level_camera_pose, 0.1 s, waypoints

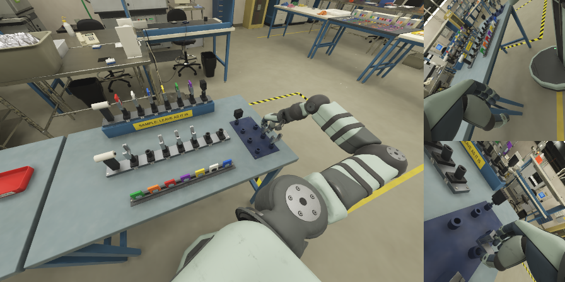R 283 528 517, 1 100 -1, -48 1 88, 25, tips 13 20 104, 18 57 106, 4 59 105, -11 58 102. L -459 442 -282, -2 99 -12, -20 -12 -97, 30, tips 13 -18 104, 17 -60 105, 3 -60 105, -11 -61 103. Base. Head -41 50. Camera 602, 0 77 64, 100 0 0
R571632379501600499452501588025t500500500i500500500m500500500r500500500 L385611179498599488480488403030t500500500i500500500m500500500r500500500 B500500500 E500500

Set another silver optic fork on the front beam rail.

R571634379501600499452501588020t500506499i500496499m500499500r500494500 L385611179499599488480488403029t499500500
